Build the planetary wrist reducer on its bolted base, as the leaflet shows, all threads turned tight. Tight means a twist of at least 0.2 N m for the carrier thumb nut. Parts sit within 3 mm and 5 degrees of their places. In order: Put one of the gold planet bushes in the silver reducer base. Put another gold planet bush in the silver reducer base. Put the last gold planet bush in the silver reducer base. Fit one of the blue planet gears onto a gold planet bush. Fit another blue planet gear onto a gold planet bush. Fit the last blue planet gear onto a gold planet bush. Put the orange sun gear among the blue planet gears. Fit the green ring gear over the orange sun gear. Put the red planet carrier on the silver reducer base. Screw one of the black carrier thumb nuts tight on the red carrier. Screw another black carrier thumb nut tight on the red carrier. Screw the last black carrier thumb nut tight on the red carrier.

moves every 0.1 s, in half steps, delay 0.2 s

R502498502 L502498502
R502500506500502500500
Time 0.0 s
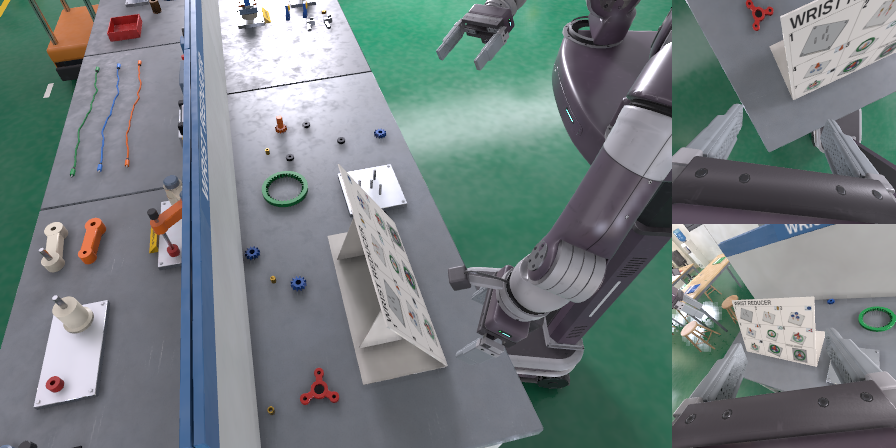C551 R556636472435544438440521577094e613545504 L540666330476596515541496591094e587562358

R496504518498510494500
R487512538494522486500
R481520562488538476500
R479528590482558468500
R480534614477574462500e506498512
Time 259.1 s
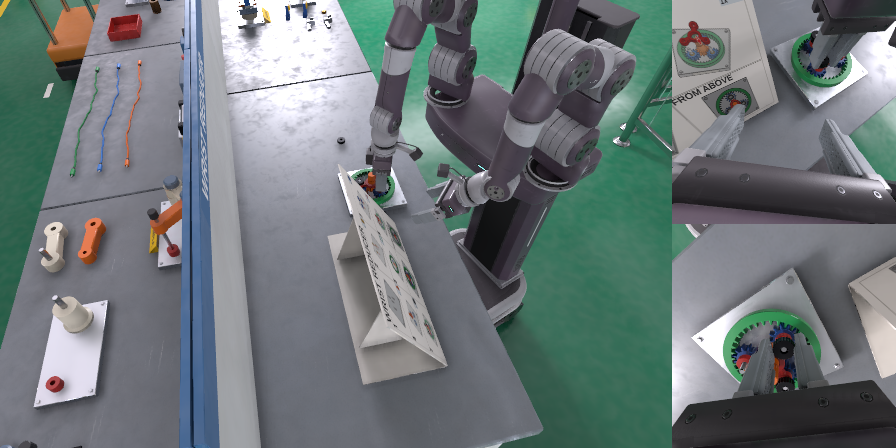C551 R519733474499600500485500401025e535609491 L541719441439571537552500586090e587610425

R500498500497610500500
R500498500497610500500
R500498503498610499500
R500498503498610499500
R503498503500594500512
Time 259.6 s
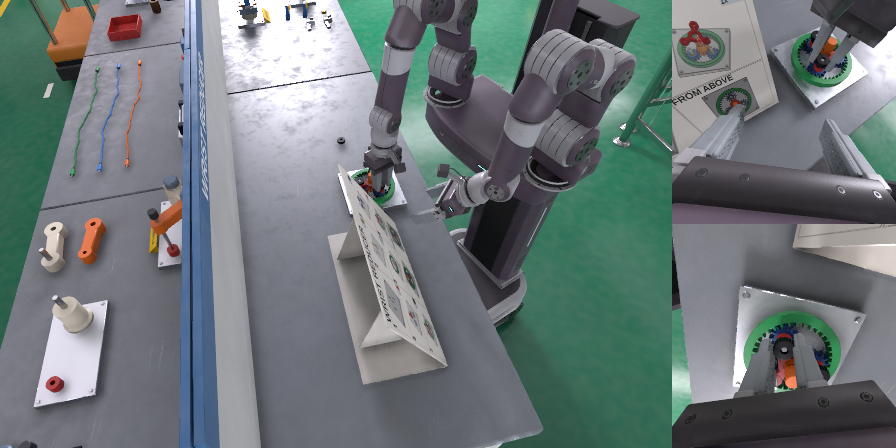C551 R518733474500600500412500452025e535609491 L541719441439571537552500586090e587610425

R503498503500518500500
R505498504500444500500
R502498501502430501500
R502500501502448501500
R502500501500460500500
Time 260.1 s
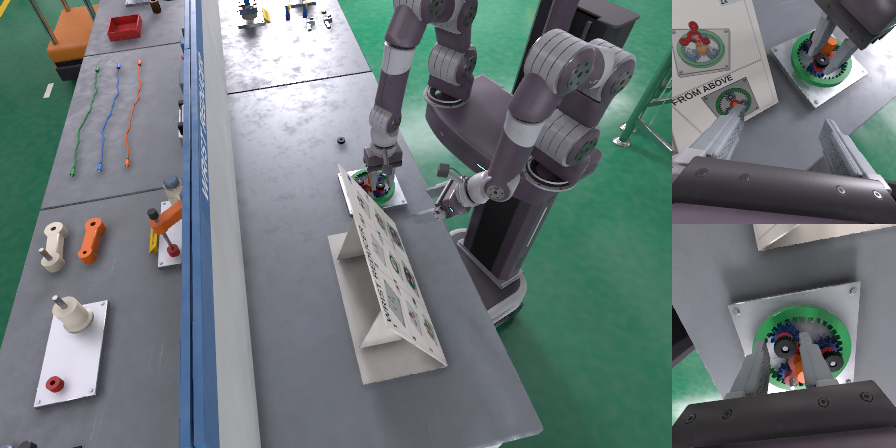C551 R518733474500600500404500472037e535609491 L541719441439571537552500586090e587610425

R502498501500464500500
R502498501500464500500
R502498501500460500500
R502498501500434500500
R502498501502408501500
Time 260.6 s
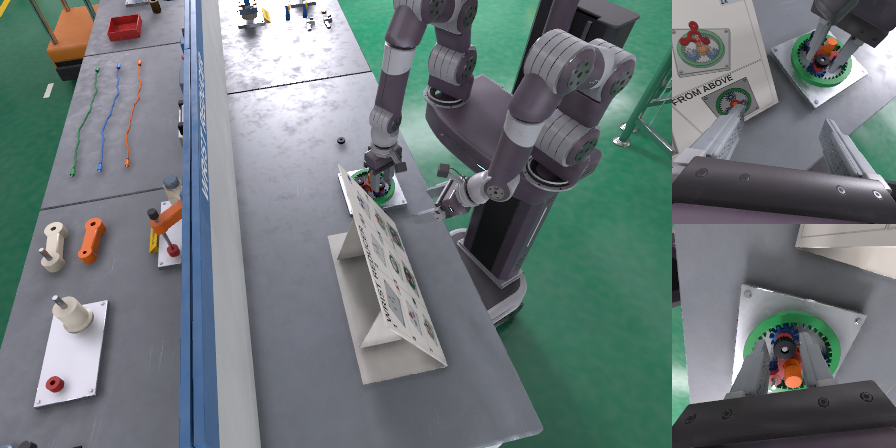C551 R518733474500600500421500439037e535609491 L541719441439571537552500586090e587610425

R502500501502394501500
R502500501502404501483
R500498500500480500500
R500498500498564499500
R498498499497602500500
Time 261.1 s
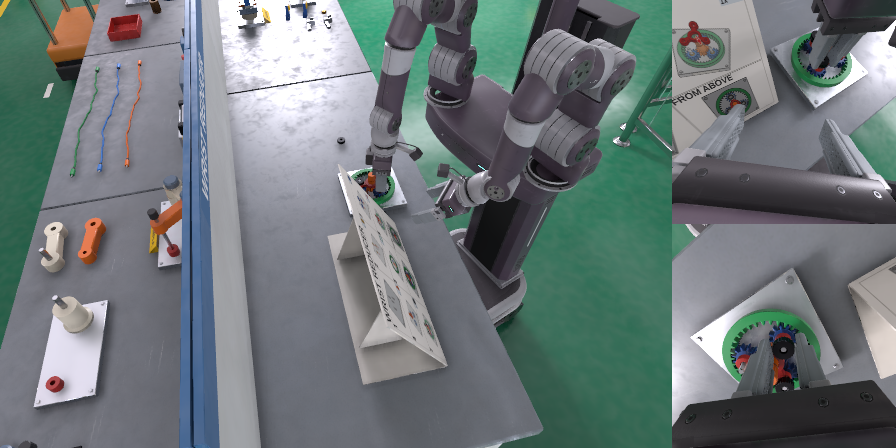C551 R519733474500600500486500401026e535609491 L541719441439571537552500586090e587610425

R500498500497612500500
R500498500497610500500
R500498503498610499490
R500498503500610500500
R502498504500594500511
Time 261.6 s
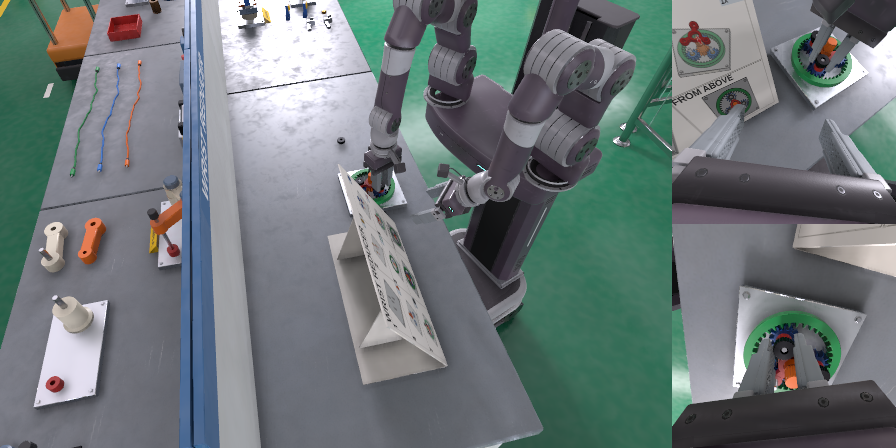C551 R518733474500600500412500452026e535609491 L541719441439571537552500586090e587610425

R503498503500520500500
R505498504500438500500
R502498501502398501500
R502498501502390501500
R502498501502390501500
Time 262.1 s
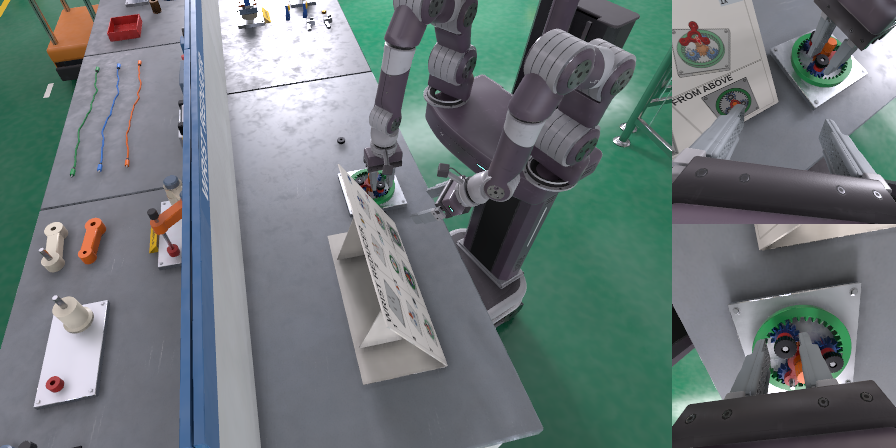C551 R518733474500600500405500468037e535609491 L541719441439571537552500586090e587610425

R502498501502392501500
R502498501500398500500
R502500501500412500500
R502500501502446501500
hold
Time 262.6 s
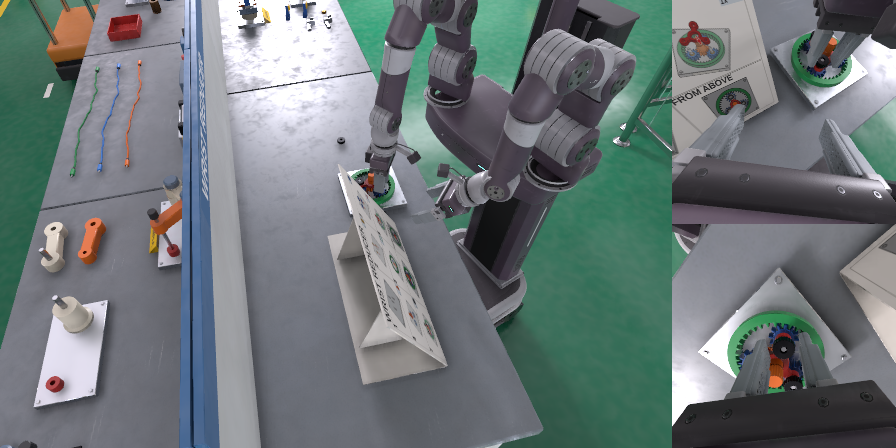C551 R518733474500600500473500404037e535609491 L541719441439571537552500586090e587610425

R500498500500498500500
hold
hold
R502500501500544500483
R502500501498586499500
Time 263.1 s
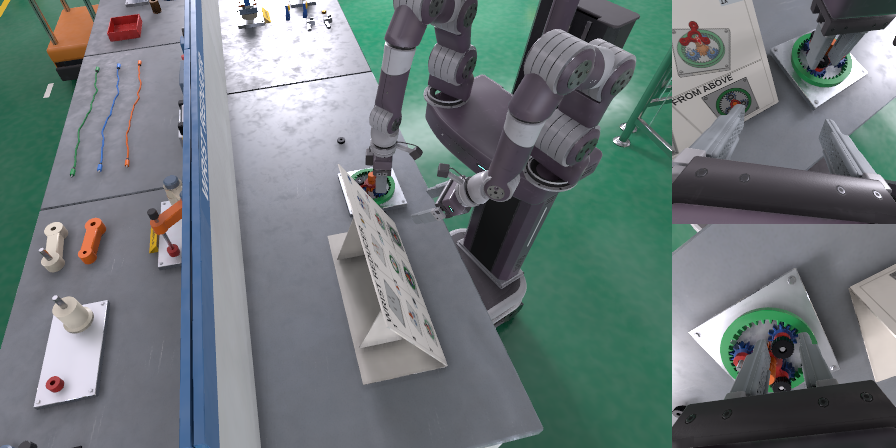C551 R518733474499600500489500401037e535609491 L541719441439571537552500586090e587610425

R500498500497602500500
R500498500498604499500
R502498501498606499500
R502498501497600500490
R502498501499576502500
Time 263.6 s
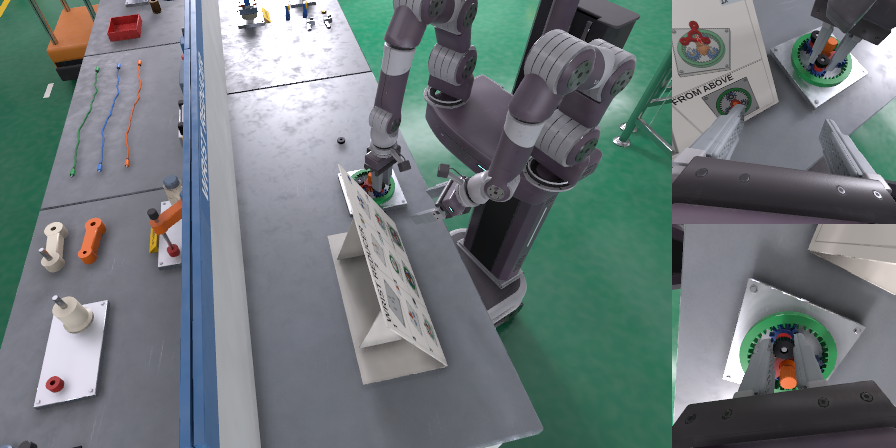C551 R518733474500600500421500438026e535609491 L541719441439571537552500586090e587610425

R503498503499550502500
R503498503500538500500
R503498503500534500500
R503498503500534500500
R503498503500524500511
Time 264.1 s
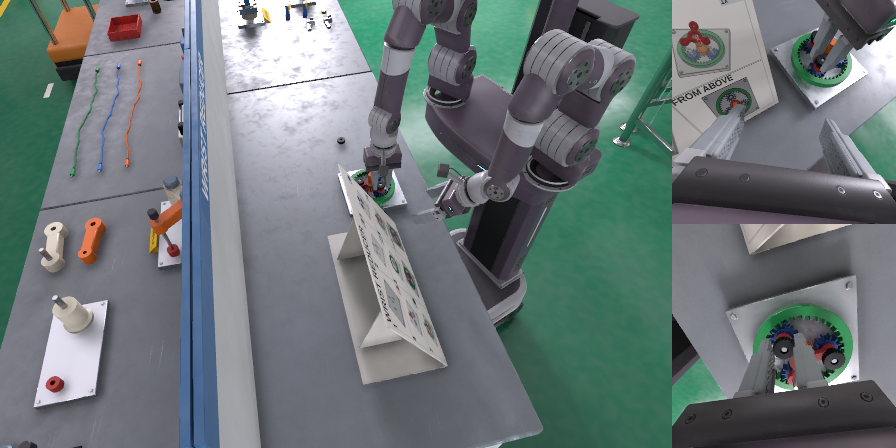C551 R518733474500600500400500491025e535609491 L541719441439571537552500586090e587610425

R505498504500474500500
R503498503499422502500
R500498500502396501500
R500498500502390501500
R500500500502390501500
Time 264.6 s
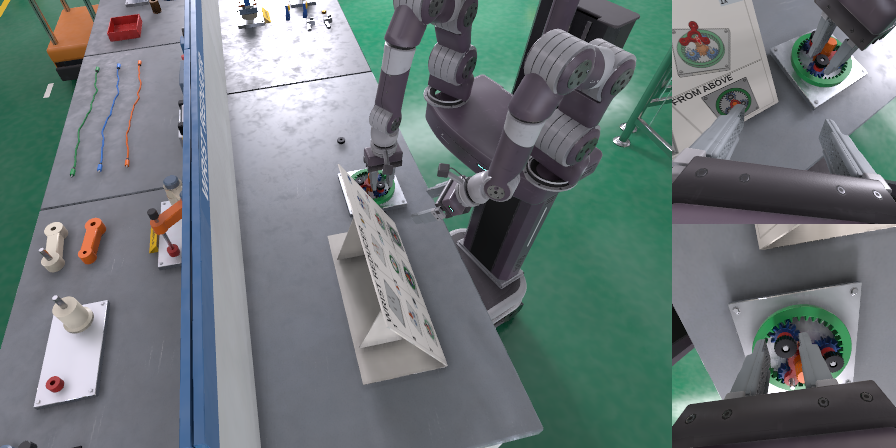C551 R518733474500600500405500468036e535609491 L541719441439571537552500586090e587610425

R502500501502390501500
R502498501502390501500
R502498501500406500484
R502498501500482500500
R502500501500562500500
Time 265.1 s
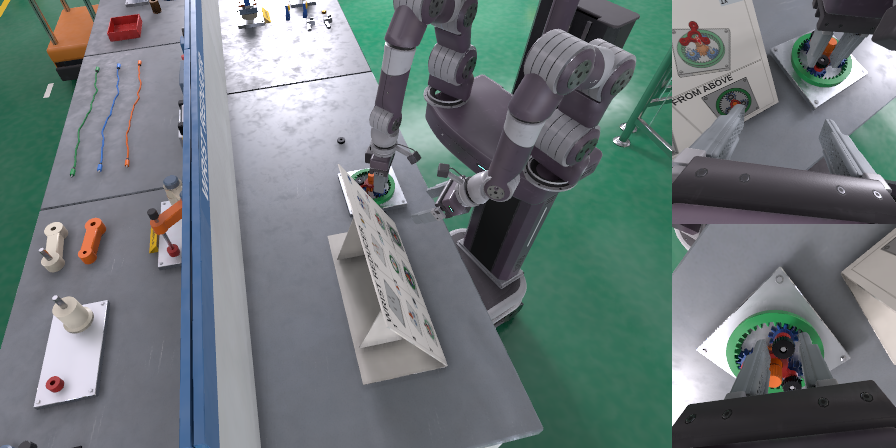C551 R518733474499600500476500403036e535609491 L541719441439571537552500586090e587610425

R501498498498602499491
R500498500498610499500
R502498501497610500500
R502498501497604500500
R502498501497578500500
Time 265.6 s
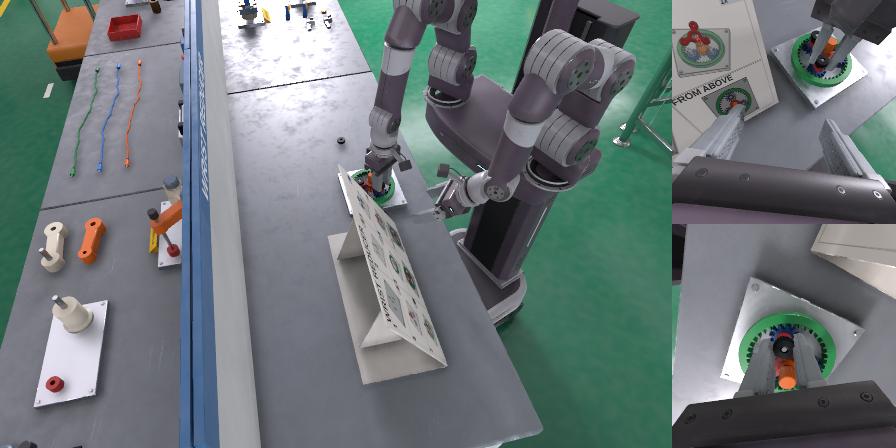C551 R518733474500600500423500436025e535610491 L541719441439571537552500586090e587610425

R503498503500552500500
R503498503500540500500
R503498503500536500500
R503498503500536500500
R503498503500526500512
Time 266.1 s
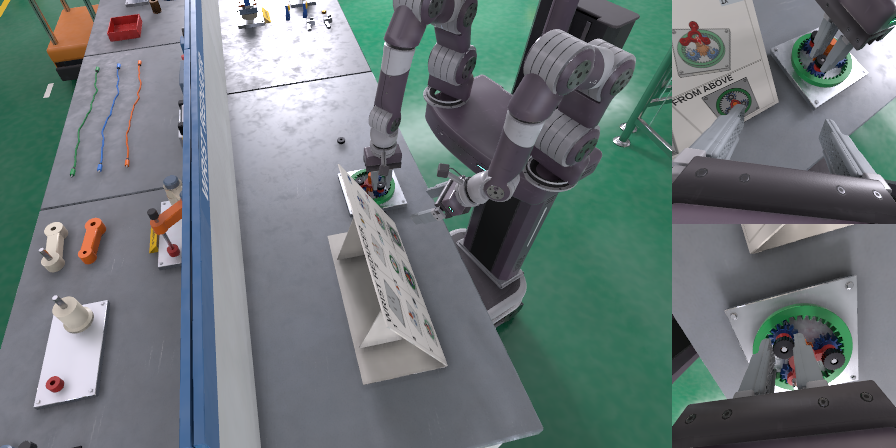C551 R518733474500600500400500490025e535610491 L541719441439571537552500586090e587610425

R504498501500476500500
R503498500500426500500
R502498501500424500500
R500498503500446500500
R502498501499460502500
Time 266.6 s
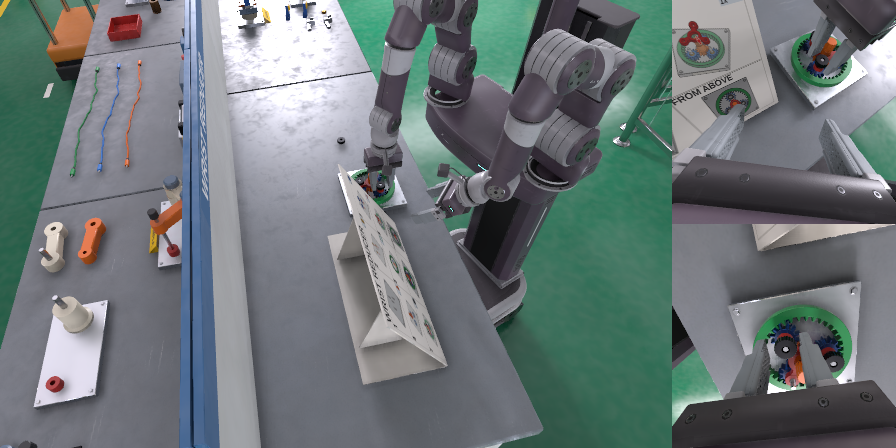C551 R518733474500600500404500472037e535610491 L541719441439570537552500586090e587610425

R502500501500464503500
R502500501502464501500
R500498500500460500500
R500498500500436500500
R502498501502408501500
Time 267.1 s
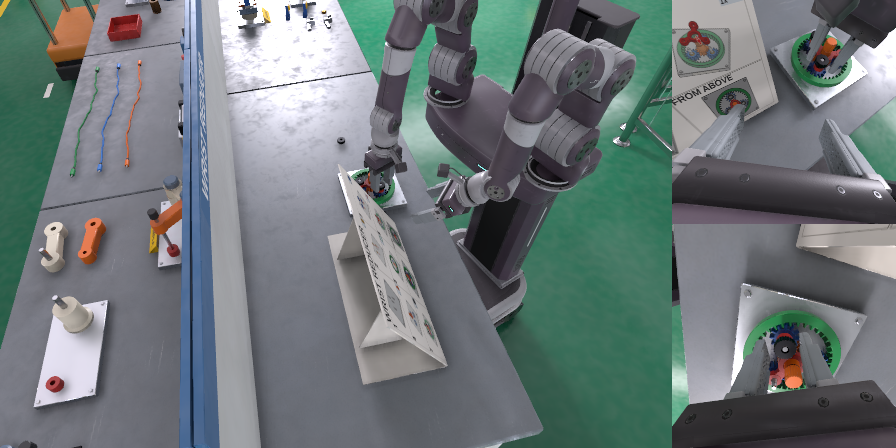C551 R518733474499600500421500438037e535610491 L541719441439571537552500586090e587610425

R502498501502392501500
R502498501502406501483
R502500501500480500500
R500500500498562499500
R500500500498602499492
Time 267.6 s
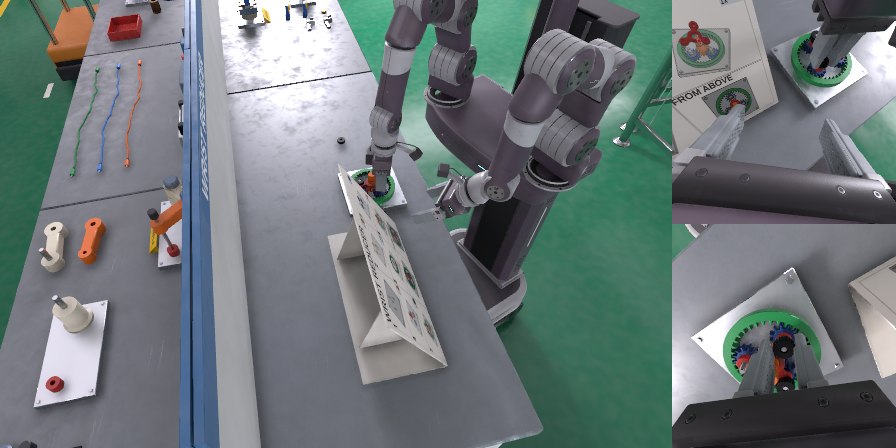C551 R518733474499600500485500401025e535609491 L541719441439571537552500586090e587610425

R500500500498610499500
R500498500498610499500
R502498501498610499500
R502498501500610500500
R503498503500602500512
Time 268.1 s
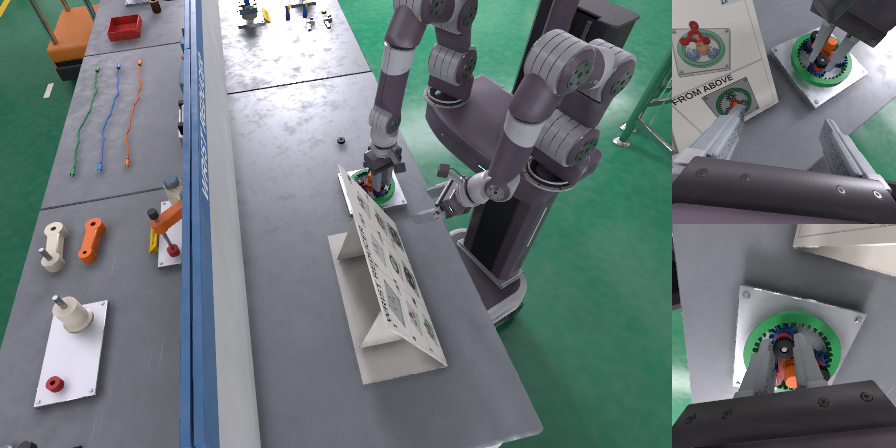C551 R518733474500600500412500452025e535610491 L541719441439571537552500586090e587610425

R502498501500468500500
hold
hold
hold
hold
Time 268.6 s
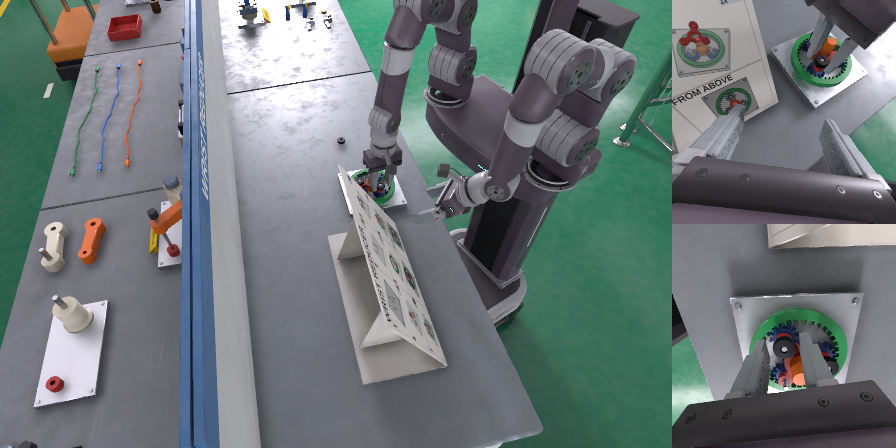C551 R518733474500600500406500466037e535609491 L541719441439571537552500586090e587610425

R502498501500502500483
hold
R502500501500502500500
R502500501500506500500
R502500501500516500500
R502500501500526500490
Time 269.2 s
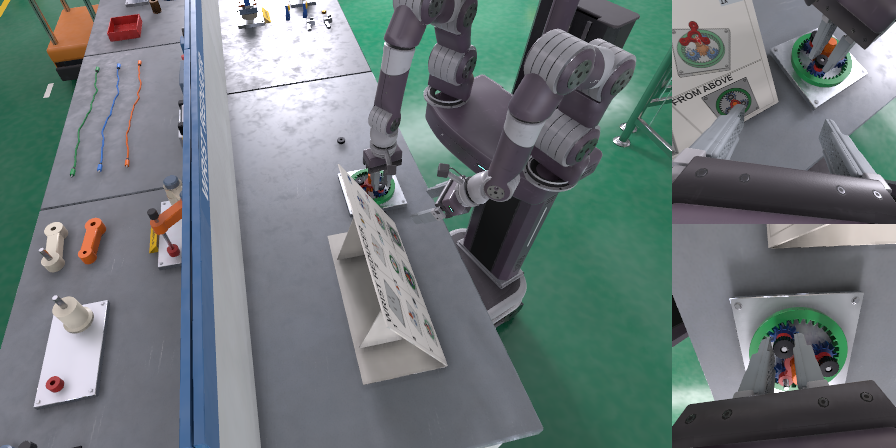C551 R518733474500600500406500467026e535609491 L541719441439571537552500586090e587610425

R502500501499532502500
R502498501499534502500
R503498503498536499500
R503498503498534499500
R503498503500522500500
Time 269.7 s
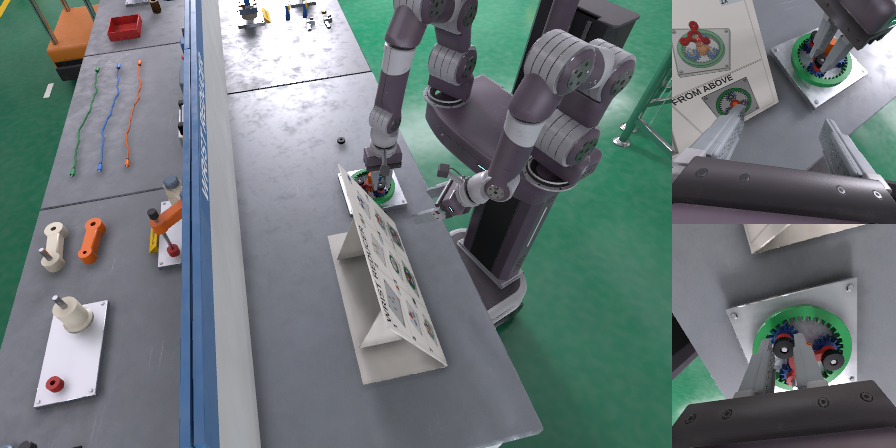C551 R518733474499600500401499488025e535609491 L541719441439571537552500586090e587610425

hold
hold
hold
R503498503501504498510
R503498503501504498506
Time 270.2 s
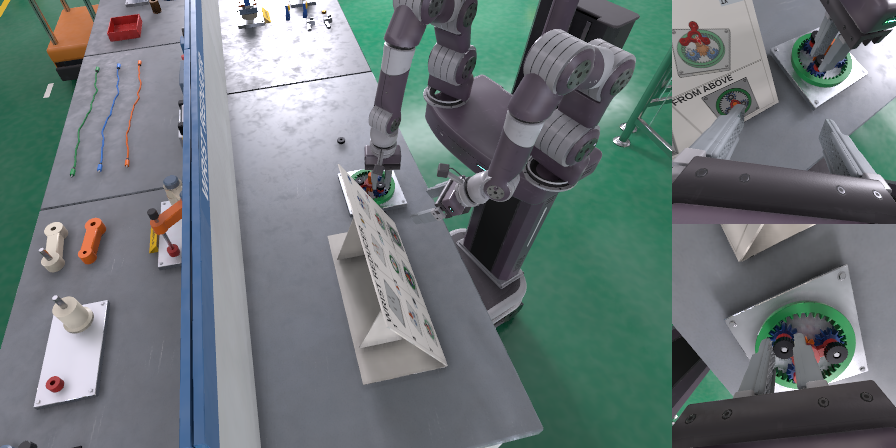C551 R518733474499600500400499502025e535609491 L541719441439571537552500586090e587610425

hold
hold
hold
hold
hold
hold
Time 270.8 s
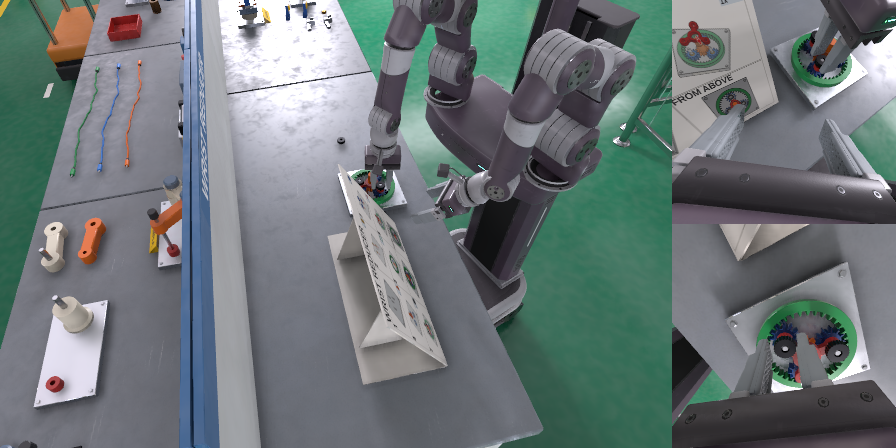C551 R518733474500600500400500504031e535609491 L541719441439571537552500586090e587610425

R500478503499490502500
R499460507499478502500
R496448517500468500500
R490446528500464500500
R486450540502462501500
R482458547502462501515
R479466555503462500500
